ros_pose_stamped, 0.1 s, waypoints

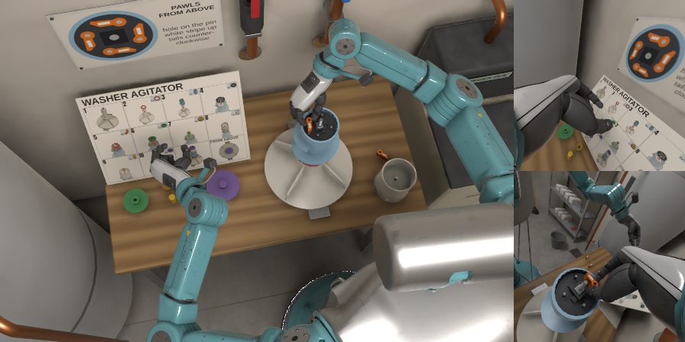R 507 -71 331, -21 0 -98, 2 100 -1, 4, tips 16 32 125, 16 60 126, 6 44 70. L 610 237 321, 66 -48 -58, -58 -81 0, 18, tips 15 -24 124, 15 -70 126, 6 -43 74. Base. Camera 109 316 1541, 27 -17 -95, -52 -86 0
right_pose: {position: {x: 0.5067, y: -0.0707, z: 0.3313}, orientation: {x: -0.008, y: -0.995, z: 0.002, w: 0.104}}
right_gripper: {position: 0.0042}
right_thumb: {thumb_x: 0.0157, thumb_y: 0.0323, thumb_z: 0.1246}
right_index: {index_x: 0.0158, index_y: 0.0595, index_z: 0.1262}
right_middle: {middle_x: 0.0064, middle_y: 0.0435, middle_z: 0.0699}
left_pose: {position: {x: 0.6096, y: 0.2375, z: 0.3205}, orientation: {x: 0.845, y: -0.272, z: 0.439, w: 0.141}}
left_gripper: {position: 0.0175}
left_thumb: {thumb_x: 0.0152, thumb_y: -0.0241, thumb_z: 0.1243}
left_index: {index_x: 0.0150, index_y: -0.0699, index_z: 0.1258}
left_middle: {middle_x: 0.0063, middle_y: -0.0433, middle_z: 0.0739}
base: {forward: 0.0000, left: 0.0000, turn_left: 0.000}

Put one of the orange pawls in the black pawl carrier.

right_pose: {position: {x: 0.5087, y: -0.0679, z: 0.3594}, orientation: {x: -0.008, y: -0.995, z: 0.001, w: 0.103}}
right_gripper: {position: 0.0066}
right_thumb: {thumb_x: 0.0157, thumb_y: 0.0312, thumb_z: 0.1245}
right_index: {index_x: 0.0157, index_y: 0.0605, index_z: 0.1262}
right_middle: {middle_x: 0.0063, middle_y: 0.0435, middle_z: 0.0708}
left_pose: {position: {x: 0.6093, y: 0.2371, z: 0.3209}, orientation: {x: 0.845, y: -0.278, z: 0.434, w: 0.143}}
left_gripper: {position: 0.0178}
left_thumb: {thumb_x: 0.0145, thumb_y: -0.0234, thumb_z: 0.1244}
left_index: {index_x: 0.0148, index_y: -0.0695, index_z: 0.1258}
left_middle: {middle_x: 0.0061, middle_y: -0.0436, middle_z: 0.0736}
base: {forward: 0.0001, left: -0.0004, turn_left: 0.000}
